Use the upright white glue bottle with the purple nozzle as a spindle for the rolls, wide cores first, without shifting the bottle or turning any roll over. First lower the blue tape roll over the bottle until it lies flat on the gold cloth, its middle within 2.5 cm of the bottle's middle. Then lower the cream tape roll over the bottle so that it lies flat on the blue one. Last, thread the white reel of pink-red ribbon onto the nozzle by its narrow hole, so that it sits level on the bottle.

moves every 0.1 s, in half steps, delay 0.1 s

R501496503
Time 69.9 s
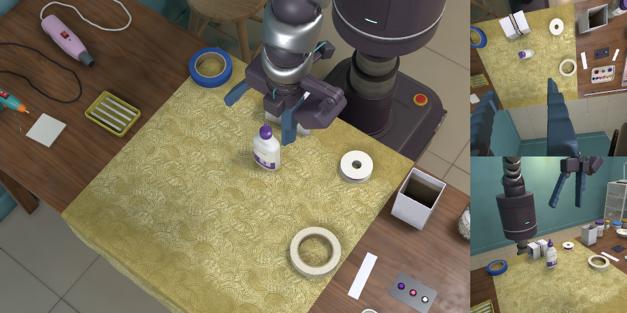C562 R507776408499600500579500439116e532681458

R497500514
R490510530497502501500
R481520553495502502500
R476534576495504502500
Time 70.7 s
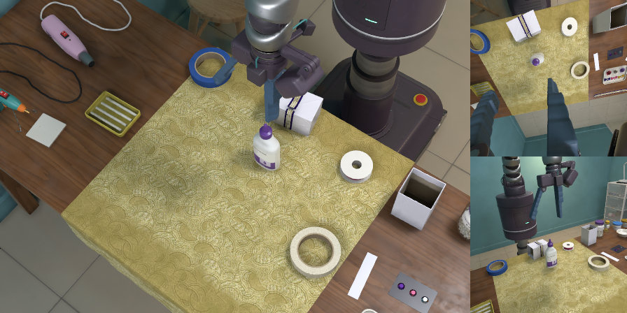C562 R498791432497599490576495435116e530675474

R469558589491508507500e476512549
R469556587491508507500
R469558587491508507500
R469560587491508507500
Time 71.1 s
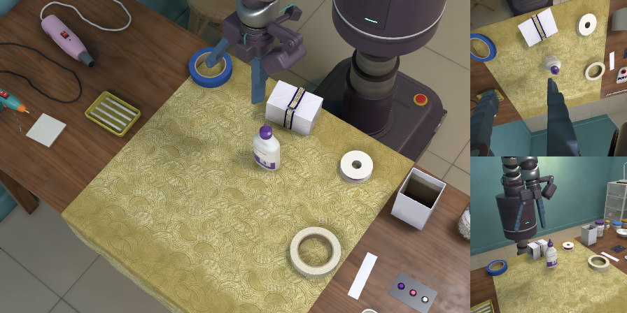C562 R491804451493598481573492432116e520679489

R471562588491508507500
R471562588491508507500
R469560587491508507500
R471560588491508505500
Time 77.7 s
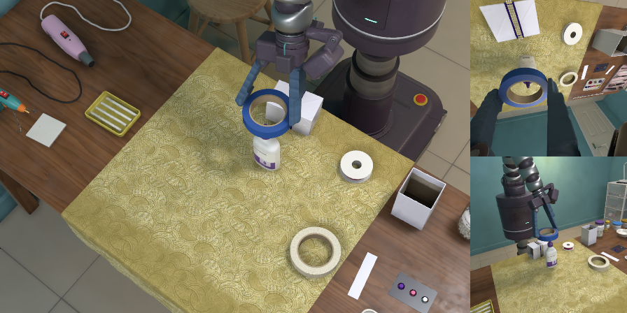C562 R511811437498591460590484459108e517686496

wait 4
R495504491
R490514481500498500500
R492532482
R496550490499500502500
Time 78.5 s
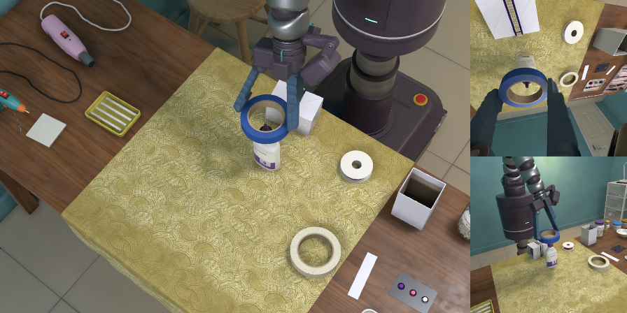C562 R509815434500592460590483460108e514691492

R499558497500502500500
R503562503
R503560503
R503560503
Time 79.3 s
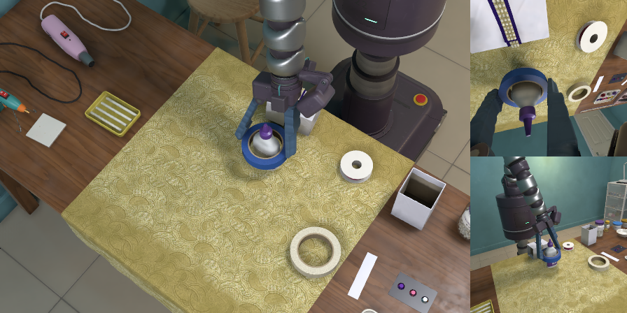C562 R509844433500592460590482460108e504717485

R503548503
R501540503
R500528500e496536500
R500522500
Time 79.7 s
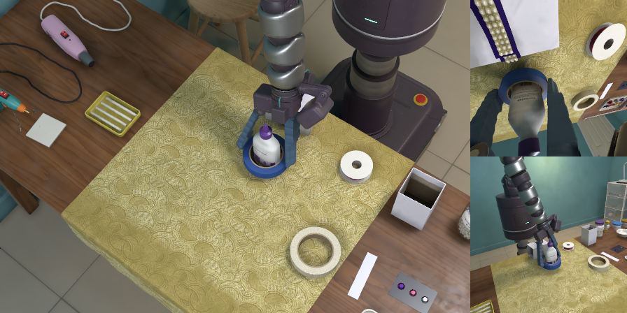C562 R509854433500592460590482460108e502727485

R503518503
R503512503
hold
hold
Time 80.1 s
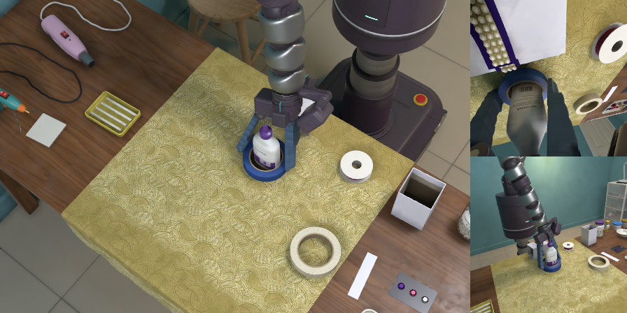C562 R509857434499592460590483459108e502730485

hold
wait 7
R502498501500500500510
hold
hold
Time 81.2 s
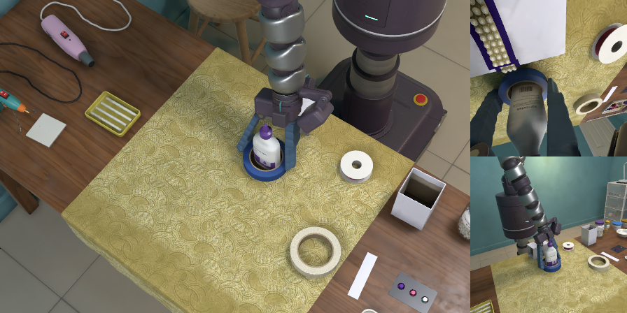C562 R509857434499592460590483459116e502730485

R502498501
hold
R503486499
R503468497
R500452494
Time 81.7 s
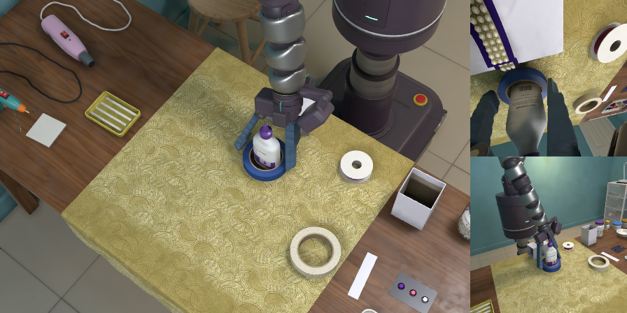C562 R509854433499592460590483459116e502727484

R494440489500498500500
R488434471500496500500
R483428446500496500500
R489434425500496500500
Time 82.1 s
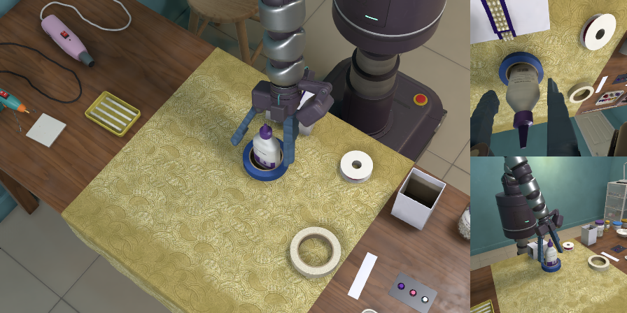C562 R507840426500592460590483461116e506714480

R502450410500494500500
R514470400499494502500
R528486399497494501500
R543500405497496501500
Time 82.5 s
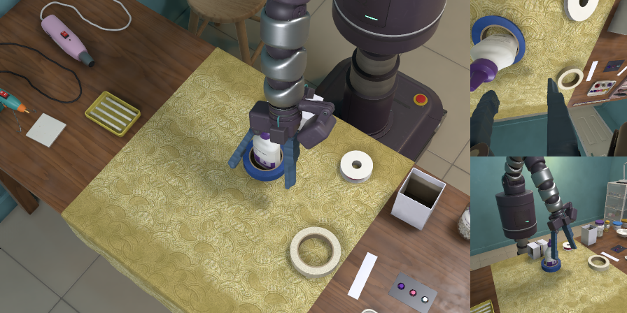C562 R510833405502592461592483465116e516710465

R552508409497496503500
R562518415
R570526429497498503500
R570526438
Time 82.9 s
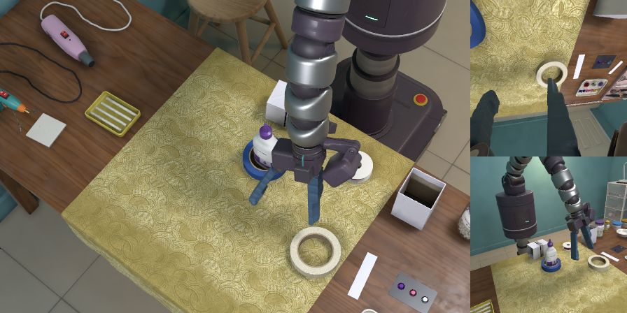C562 R523837386503592462593484467116e530716449

R571530451495500502500
R558528467
R533518483
R514510493
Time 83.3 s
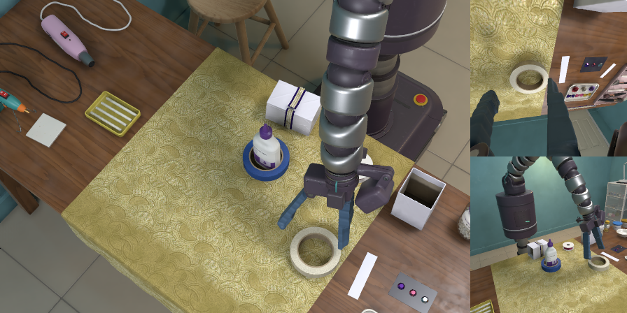C562 R536843377502592461593484468116e542723441

R506504500
R503500503
hold
R499498502
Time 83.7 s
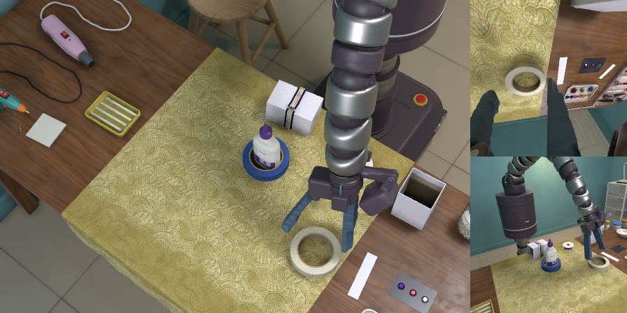C562 R537844377502592460593484468116e542724441

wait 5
R499496504
hold
hold
R499496502
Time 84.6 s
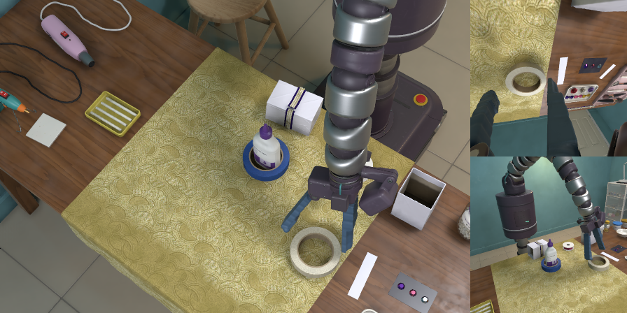C562 R537845377502592460593484468116e542724441

hold
R498498499
R497506490
R499514482
R501522487
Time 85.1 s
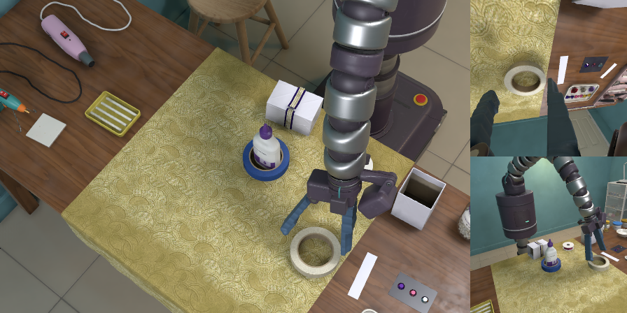C562 R536847375502592460593484468116e543727440

R500524496497500501500
R496522499
R497522501
R497520501
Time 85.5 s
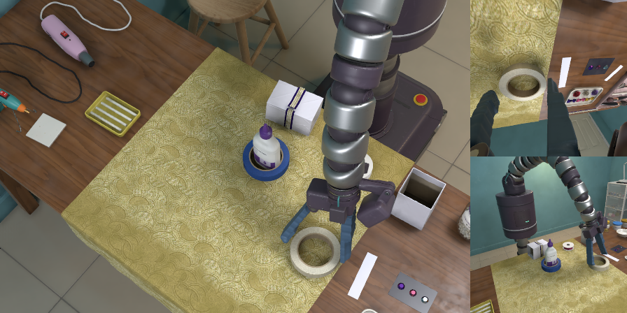C562 R536853373502591460593484468116e544733439

R497516503
R499510504
R500506504
hold
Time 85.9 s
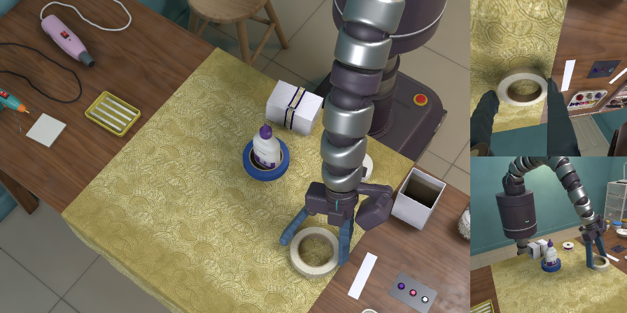C562 R536856374502591459593484468116e544736438

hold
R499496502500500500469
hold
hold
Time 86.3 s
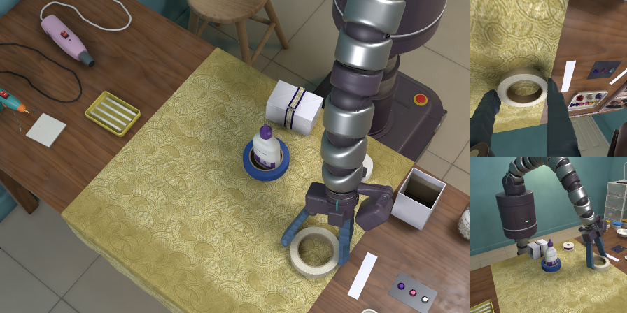C562 R536857374502591459593484468109e544736438

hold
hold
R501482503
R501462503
